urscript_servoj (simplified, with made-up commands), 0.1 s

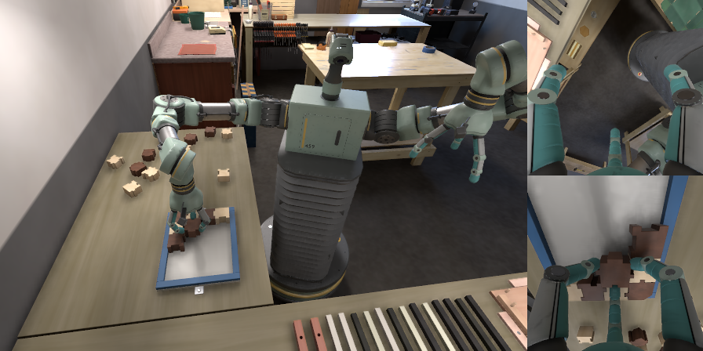R joints 111 56 -107 95 -113 108 -76, 499 -357 53, 1 0 -100, -20 -98 0, 47, tips 0 -32 147, 28 16 146, -26 14 146. L joints 152 57 -108 109 -104 145 -92, 317 311 291, 0 0 -100, 0 -100 0, 142, tips 0 82 147, 71 -41 147, -71 -41 147. Torso joints 250. Base. Camera 982 -50 703, -75 -14 -64, -21 98 3
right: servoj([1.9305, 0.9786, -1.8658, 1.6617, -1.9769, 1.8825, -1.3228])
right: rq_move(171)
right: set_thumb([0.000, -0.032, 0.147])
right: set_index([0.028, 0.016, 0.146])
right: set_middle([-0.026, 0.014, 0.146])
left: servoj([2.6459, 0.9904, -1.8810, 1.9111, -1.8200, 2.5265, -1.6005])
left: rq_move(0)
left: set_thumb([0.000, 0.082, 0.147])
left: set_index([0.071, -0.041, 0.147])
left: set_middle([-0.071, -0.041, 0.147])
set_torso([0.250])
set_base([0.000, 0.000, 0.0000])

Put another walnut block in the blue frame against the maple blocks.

right: servoj([1.9282, 0.9779, -1.8659, 1.6564, -1.9713, 1.8835, -1.3267])
right: rq_move(174)
right: set_thumb([0.000, -0.033, 0.147])
right: set_index([0.029, 0.016, 0.146])
right: set_middle([-0.027, 0.014, 0.146])
left: servoj([2.6464, 0.9895, -1.8811, 1.9102, -1.8199, 2.5272, -1.6010])
set_base([0.000, 0.000, 0.0002])
